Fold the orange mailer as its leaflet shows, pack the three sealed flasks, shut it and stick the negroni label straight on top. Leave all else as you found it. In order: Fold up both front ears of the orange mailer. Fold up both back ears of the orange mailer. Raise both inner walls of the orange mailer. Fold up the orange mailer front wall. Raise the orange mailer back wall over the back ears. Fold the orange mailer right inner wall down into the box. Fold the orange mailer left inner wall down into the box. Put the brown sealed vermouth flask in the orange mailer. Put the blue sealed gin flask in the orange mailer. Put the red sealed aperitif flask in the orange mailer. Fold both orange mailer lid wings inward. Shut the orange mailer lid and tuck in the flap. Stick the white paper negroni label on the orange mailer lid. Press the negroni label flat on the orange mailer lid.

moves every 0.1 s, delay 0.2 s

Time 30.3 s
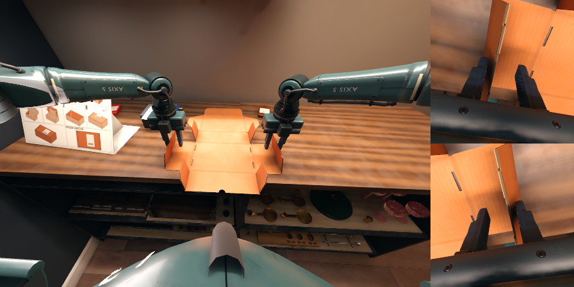C541 R552593347507600500600493495028e595514294 L459593352493600500600507495029e408520304 E503542

L496496500
L499499500
R500500500500500500500
hold
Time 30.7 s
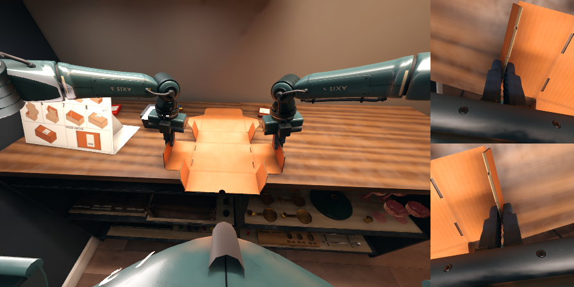C541 R555592347517598499598483495003e593512295 L455592352483598501598517495003e409519304 E503542

hold
L500500500
hold
R500497500 L501497500
R501492501 L503492500
R500486501 L505486500
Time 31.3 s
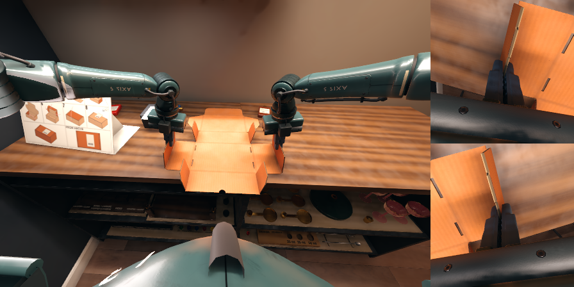C541 R555592347517598499598483495002e593512294 L455592352483599501598517495002e409518304 E503542

R498480501 L508480500
R494476501 L513477499
R490474500 L519475498
R486475500 L523475498
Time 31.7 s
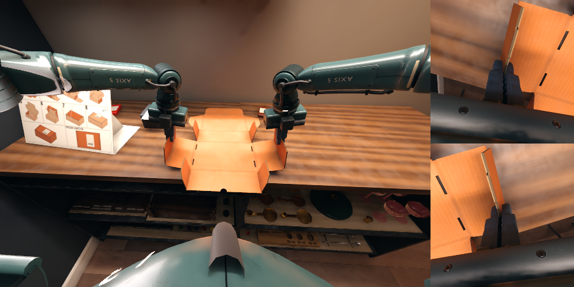C541 R554582347518598499598482496002e593509293 L460583352482598501598518495002e412515304 E503542

R483478501 L527478499
R481482501 L528482499
R480486501e485491502 L528486498499500500500
R481490501 L526491498
